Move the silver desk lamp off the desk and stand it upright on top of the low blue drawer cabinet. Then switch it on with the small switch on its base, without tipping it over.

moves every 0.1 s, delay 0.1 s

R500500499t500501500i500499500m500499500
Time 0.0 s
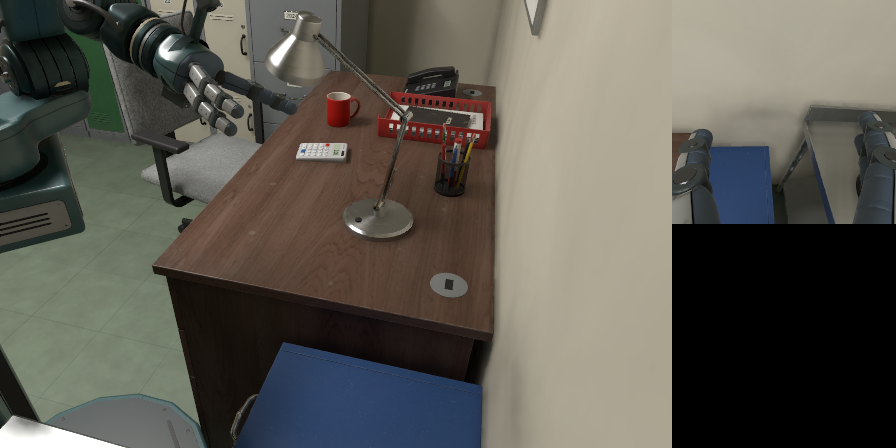C535 R482550373584534458465475410106t500437622i510562623m490562623e397501429

R501500504502500501500t500503501i500498501m500498501
R504500511505501502500t500507503i500495502m500495502
R506500520509501503500t500502500i500499500m500499500
R508501527512501504500t500509503i500493502m500493502
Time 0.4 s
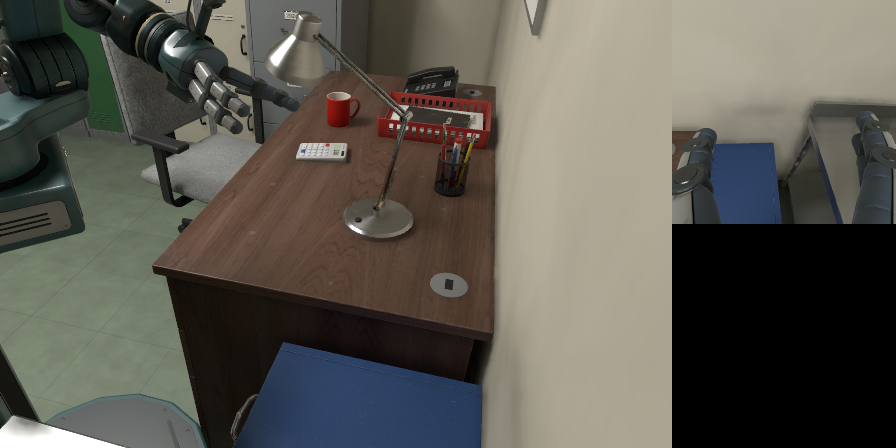C535 R483550378583539460465480408104t500441624i510559624m490559624e395501430

R507500521509501503500t500517503i500487503m500487503
R503500508504500502500t500498498i500500499m500500499e494503498
Rt500501500i500499500m500499500e493504494
R499500498t500491497i500507498m500507498e494504493
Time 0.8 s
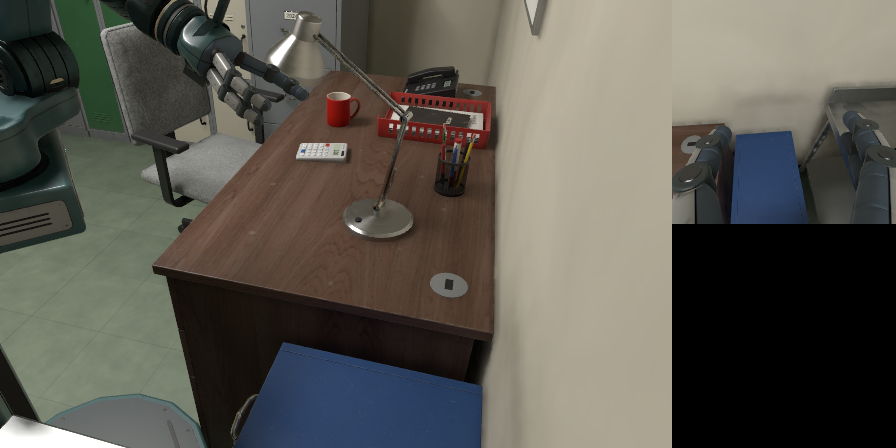C535 R485551384581545463465487407094t500446625i510554625m490554625e393502430

Rt500494498i500505498m500505498e495504495
Ri500504498m500504498
Re496503496
hold
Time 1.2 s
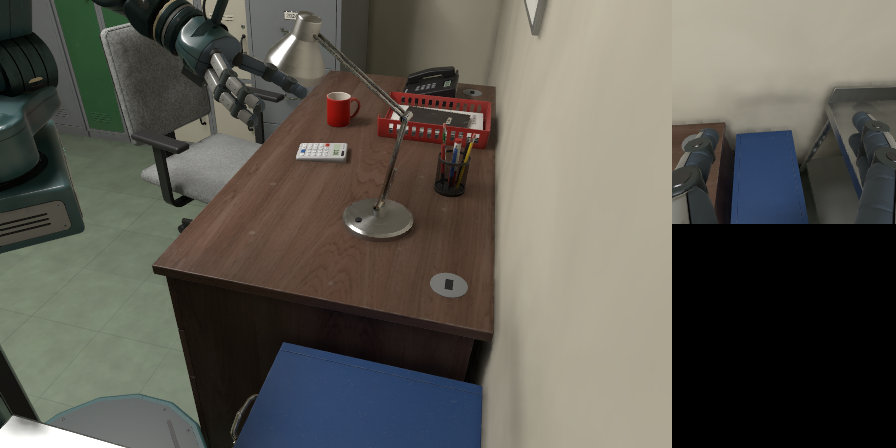C535 R484551384581545463465487407103t500441623i510558624m490558624e391503429

Re497502497
R500500500501501500500t500503500i500497500m500497500
R505501514507501502500t500505501i500497501m500497501
R510501530513501505500t500502500i500498500m500498500
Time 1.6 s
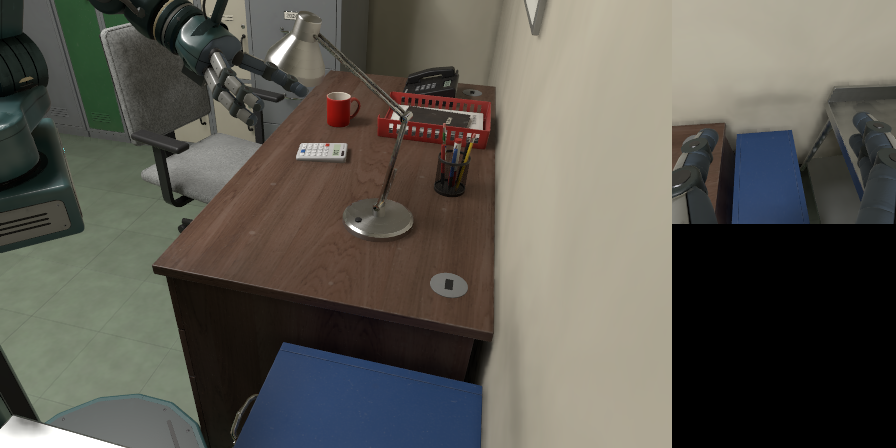C535 R485551387581547465465490407100t500443623i510557623m490557623e391503428

R512502537516501506500t500502500e509493514
R512503538517501506500t500506501i500495501m500495501
R512503537518501507500t500500499i500499499m500499499
R511502537518502507500t500502499i500496499m500496499
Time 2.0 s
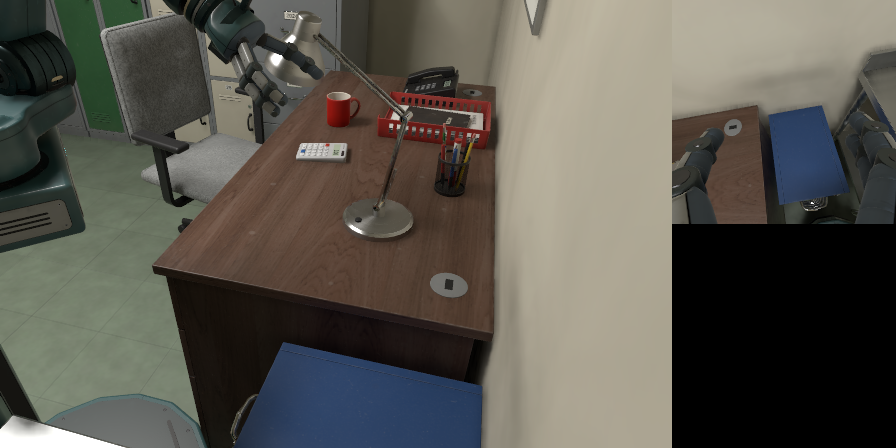C535 R489552402575561475463507407093t500447623i510554624m490554624e394501432

R510503537518502506500t500501499i500497499m500497499
R510503536518501506500t500506500i500496500m500496500
R510504535517501506500t500503500i500495500m500495500
R510504534517501506500t500506500i500495500m500495500
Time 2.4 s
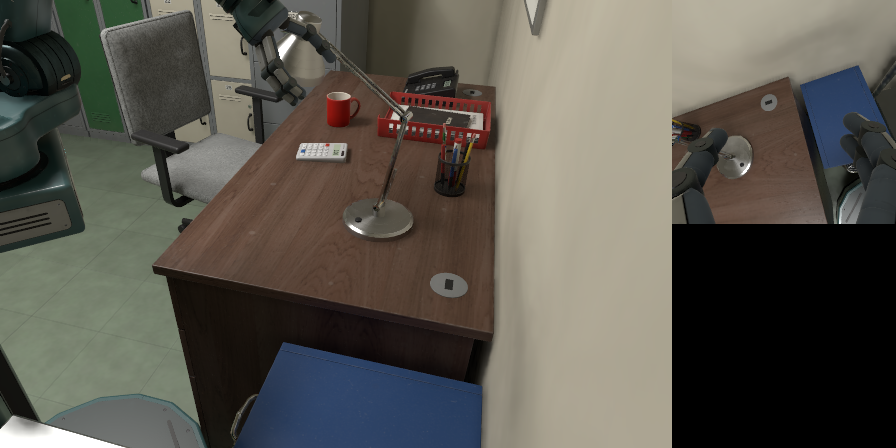C535 R493554419568573491459527413086t500450623i510550623m490550623e398502433

R509505533518501506500t500503500i500495500m500495500
R509505533518501506500t500505500i500495500m500495500
R509505533517502506500t500506500i500495500m500495500
R509506532517502506500t500504500i500495500m500495500
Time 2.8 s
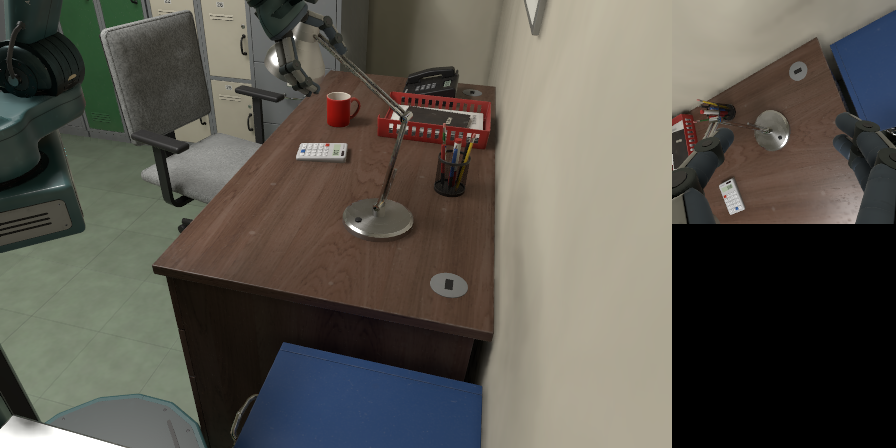C535 R497556437559580511452546425074t500455623i510544623m490544623e407504434

R509506531518501506500t500501500i500495500m500495500
R508506531518501506500t500504500i500495500m500495500
R508506531518501506500t500502499i500495500m500495500
R507507531518501506500t500506499i500495500m500495500
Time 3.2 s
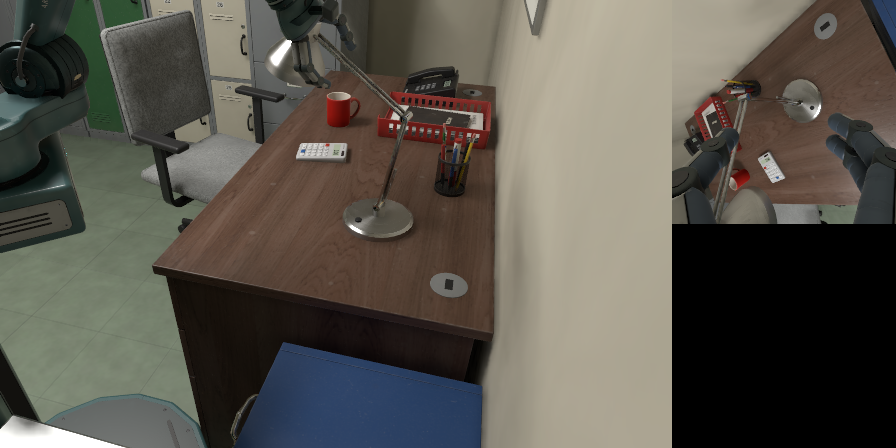C535 R500559450552580528446557438066t500458623i510539623m490539623e413505434

R507508530517502506500t500502500i500495500m500495500
R507509530517502506500t500503500i500495500m500495500
R507509530518501506500t500502500
R507509529518501506500t500503500i500496500m500496500
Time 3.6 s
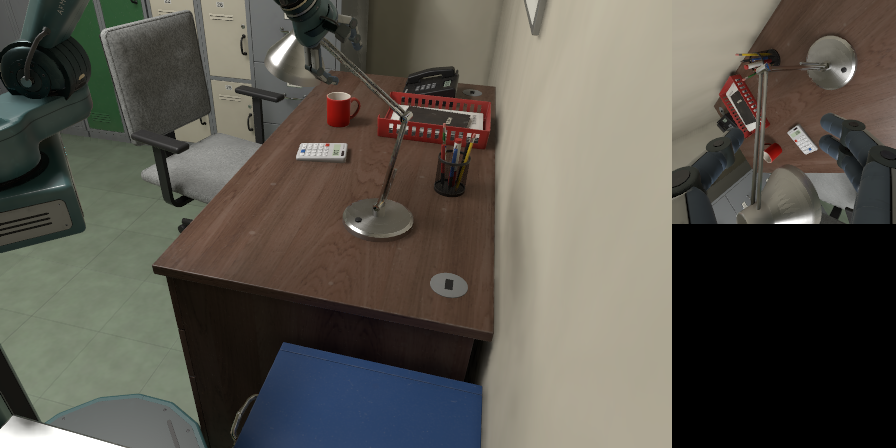C535 R504564466545574550438566458056t500462622i510533623m490533623e422510436

R506509528517502506500t500505500
R505510528517502506500t500505500i500496500m500496500
R505509525516501505500t500505500
R504508521513501504500t500505500
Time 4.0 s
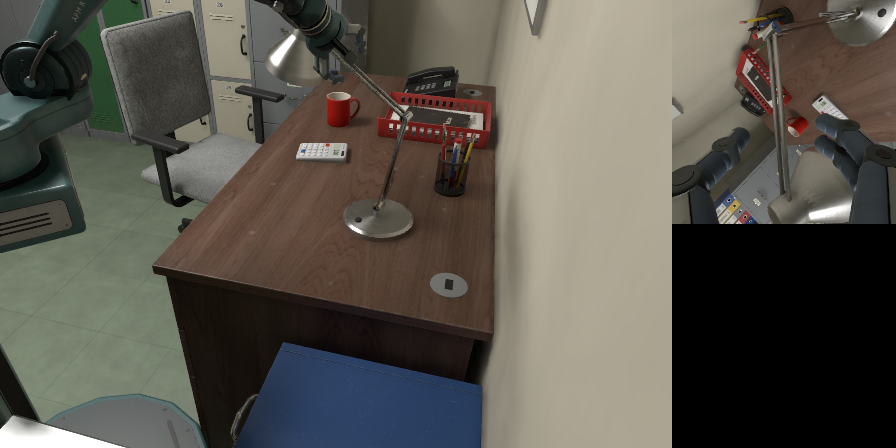C535 R506568480539564566430568476047t500468622i510529623m490529623e429514437

R503507516510501504500t500506500i500496500m500496500
R502505512508501503500t500502500i500499500m500499500
R501502505505500501500t500504500i500496500m500496500
Rt500499500i500501500m500501500
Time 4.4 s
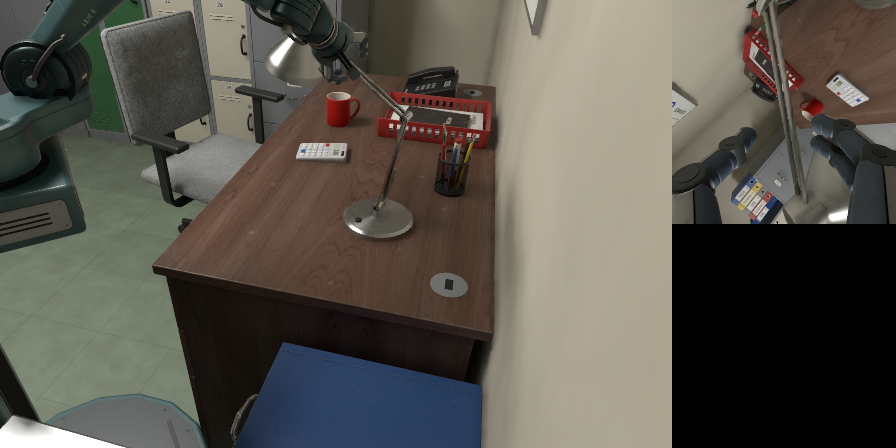C535 R507570486537558573427567484041t500472622i510527623m490527623e432517438

Rt500499500i500501500m500501500
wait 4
R499499498
hold
hold
R500499498
hold
R501501500
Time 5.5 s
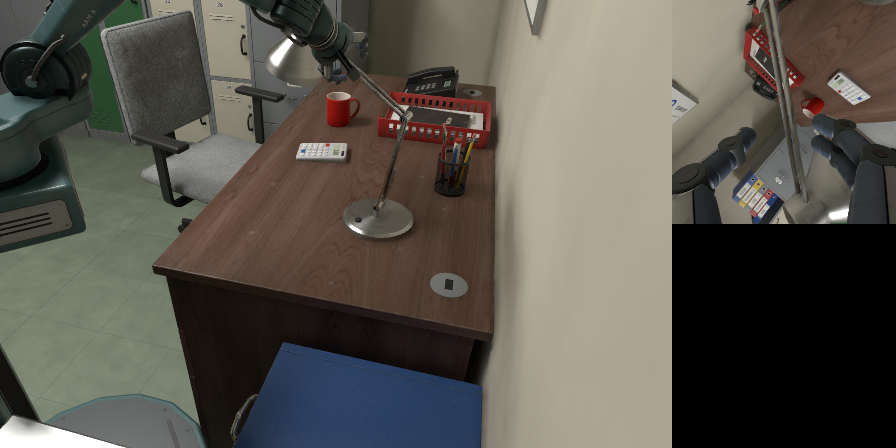C535 R507570485537557573427567484042t500471622i510528623m490528623e432517438

R503505505
R505508510
R506511513
R507513514
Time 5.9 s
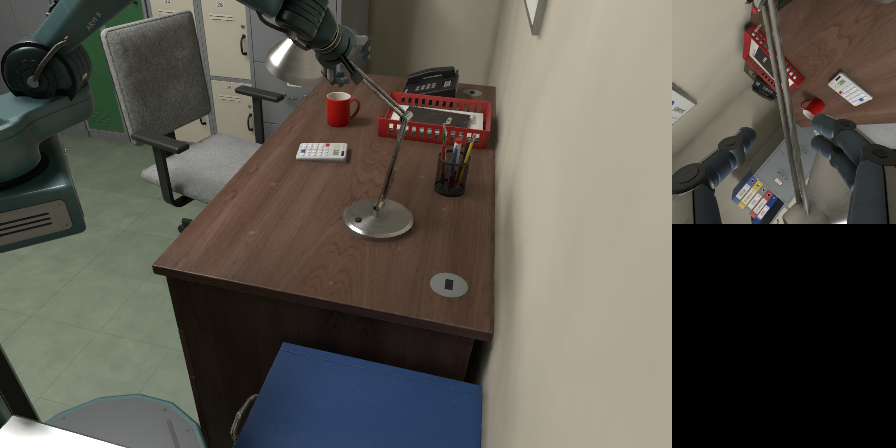C535 R509573489537558573427567484042t500471622i510528623m490528623e434519440

R507513515
R507512514
R506511512
R505509510t500502500i500499500m500499500
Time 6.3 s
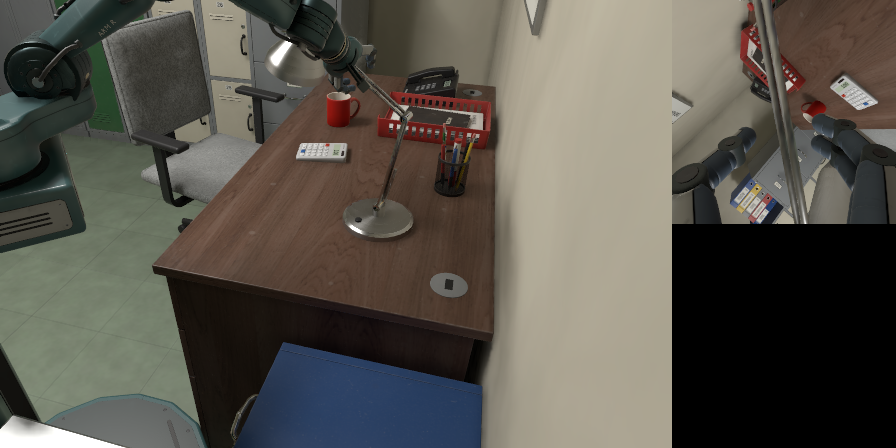C535 R512579497537558573427567484042t500471622i510528623m490528623e439525444

R504507508t500509498i500494499m500494499
R503504505t500502500i500498500m500498500
Rt500510498i500492499m500492499
Rt500498501i500500501m500500501
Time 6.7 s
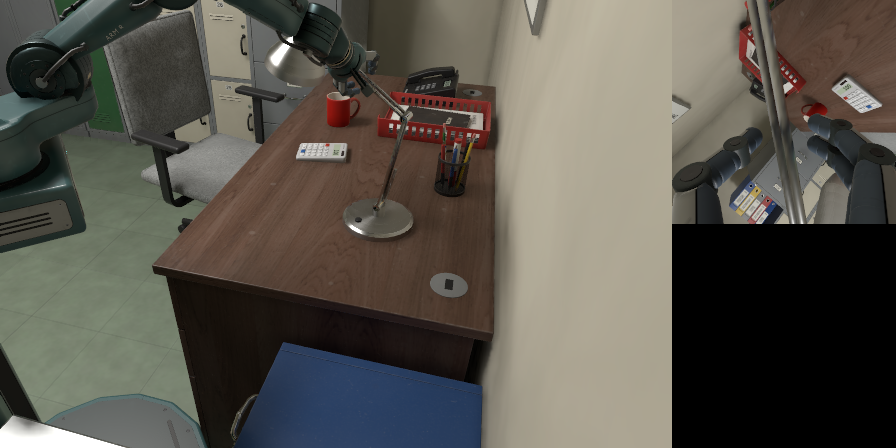C535 R514582500537558573427567484033t500477621i510524623m490524623e441527445

R499499498t500501501i500498501m500498501
Rt500503501i500496500m500496500
Rt500504501i500495500m500495500
Rt500505500i500495500m500495500
Rt500505500i500495500m500495500
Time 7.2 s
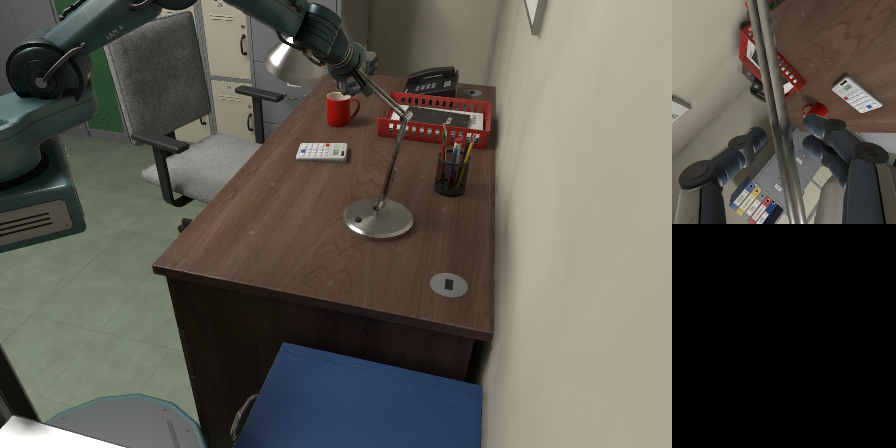C535 R514582500537557573427567484026t500480622i510520623m490520623e441527445

Rt500505500i500495500m500495500
Rt500505500i500495500m500495500
Rt500505500i500495500m500495500
Rt500505500i500495500m500495500
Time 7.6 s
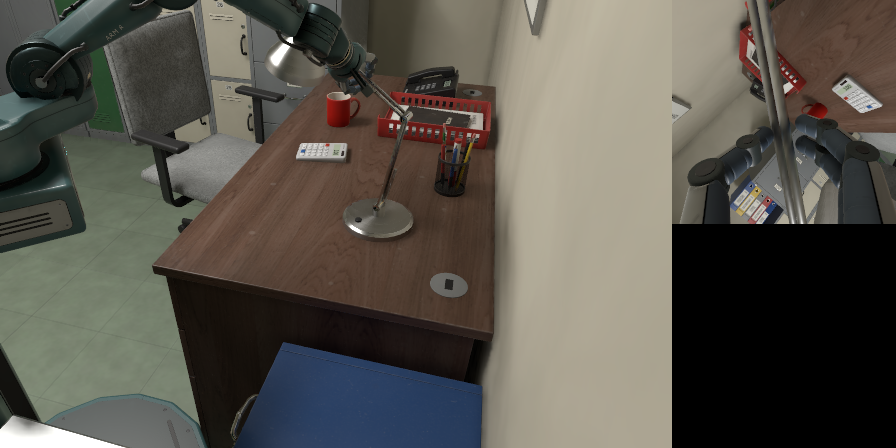C535 R514582499537557573427567484014t500486622i510514623m490514623e441527445

Rt500505500i500495500m500495500
Rt500505500i500495500m500495500
Rt500506500i500494500m500495500
Rt500506500i500499500m500494500
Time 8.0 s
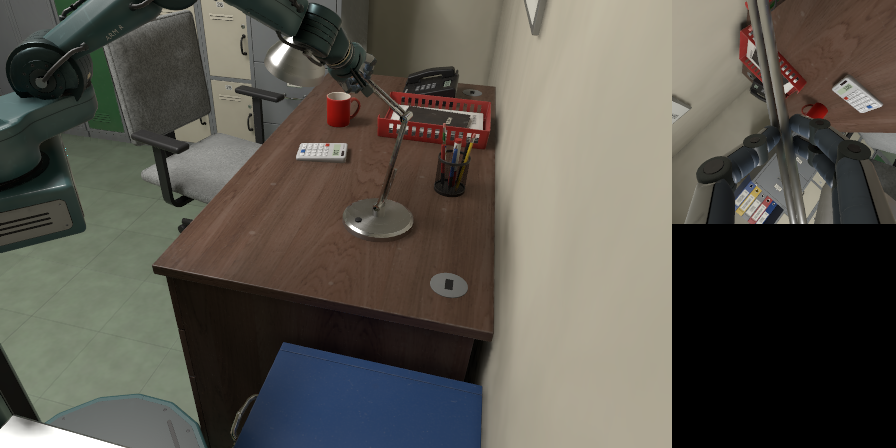C535 R514582499537557573427567485004t500491623i510510624m490509623e441527445

Rt500504498i500496498m500497499
Rt500512493i500488494m500491495
Rt500520488i500481491m500485492
Rt500523486i500480490m500483491
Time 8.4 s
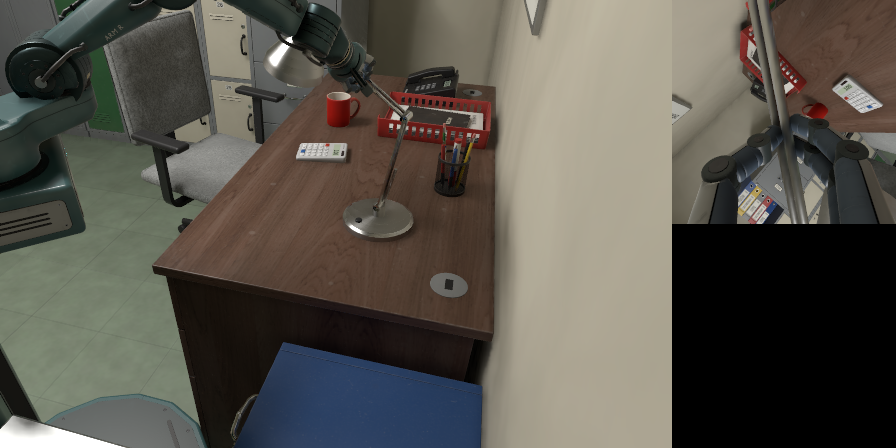C535 R514581499537557573427567485002t500492623i510510624m490507623e441527445

Ri500480490
R499499500
R499492500t500521487i500479490
R500483499e498497500
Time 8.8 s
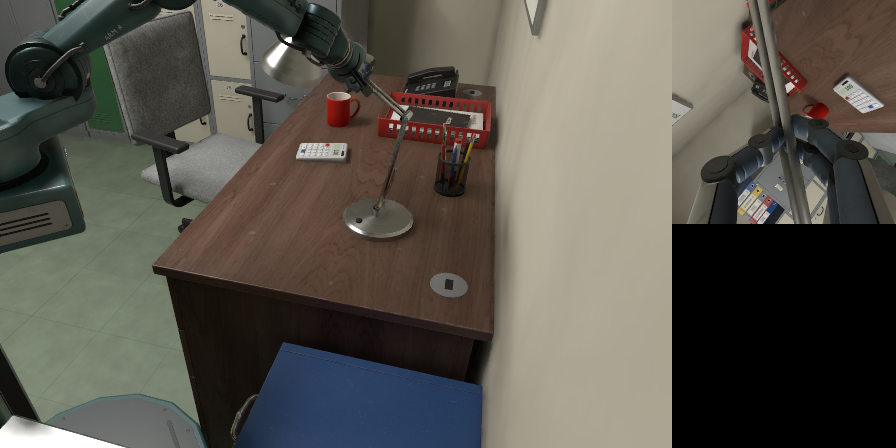C535 R514581499538557573427567485000t500494622i510509624m490505623e440527445

R500476498500499500500t500519488i500478488m500483491
R498472496i500478489
R496472494
R497480495
